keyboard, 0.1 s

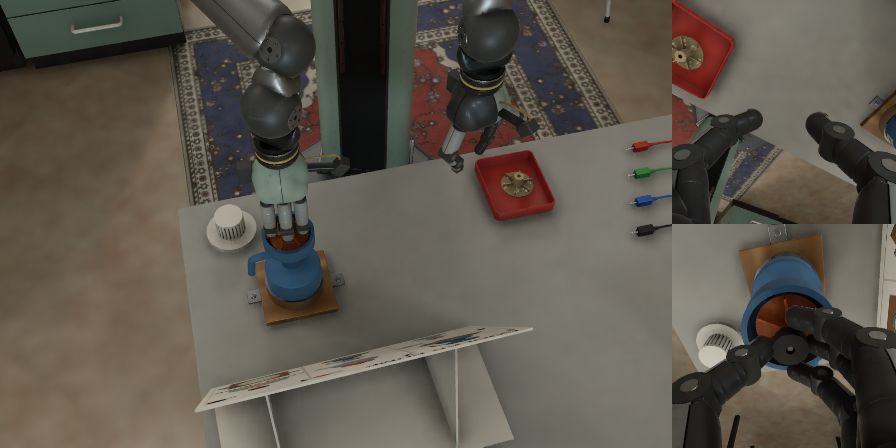R -106 944 702, 0 100 -1, 11 0 -99, 21, tips 0 -16 144, 23 10 145, 0 23 147, -23 8 145. L 169 903 785, 0 100 -1, -75 -1 -67, 31, tips 0 25 145, 23 -102 129, 0 -23 146, -23 -100 132. Base. Camera 1135, -3 81 59, 100 3 0

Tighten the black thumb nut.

R> f1 e2 x14 thumb 0 -4 1 middle 0 4 1 L> x1
